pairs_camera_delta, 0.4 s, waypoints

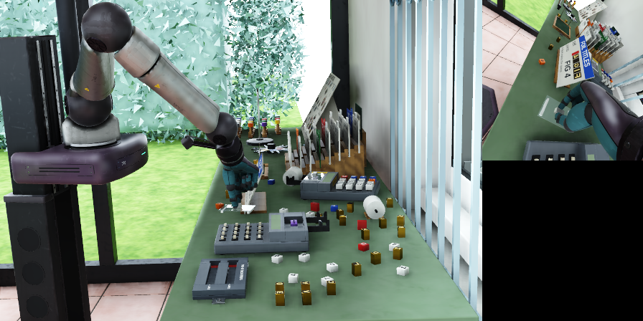R -10 105 1618, 5 98 20, 34 -21 92, 1, tips 15 35 124, 17 58 125, 7 45 63, -10 43 55, -22 42 51. Base. Camera 501, -5 -98 -21

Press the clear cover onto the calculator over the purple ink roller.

position x=+58 y=-25 z=-70 rotation rx=+1.8 ry=+32.2 rz=+6.4 grip=-1 thumb thumb_x=+1 thumb_y=+9 thumb_z=-2 index index_x=+1 index_y=-9 index_z=-3 middle middle_x=+0 middle_y=+0 middle_z=+1 ring ring_x=+0 ring_y=+0 ring_z=+0 little little_x=+1 little_y=-1 little_z=+1 | base forward=+0 left=+0 turn_left=+0.0
